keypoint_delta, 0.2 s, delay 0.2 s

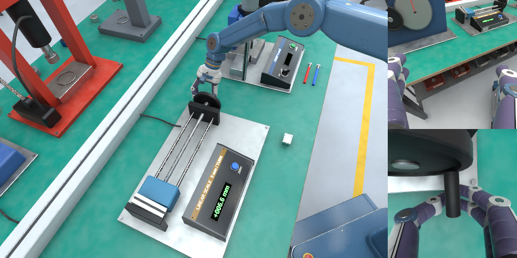R -40 744 682, -33 91 -24, -88 -21 42, 7, tips 0 -12 144, 12 12 146, -12 11 146. L 169 550 -349, -58 40 71, 79 8 60, 126, tips 0 75 145, 12 -74 147, -12 -74 147. Camera 772, -8 81 58, 100 9 0

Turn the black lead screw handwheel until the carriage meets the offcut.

R493485503505501498496499503t500497501i500502500m500502500 L500500500
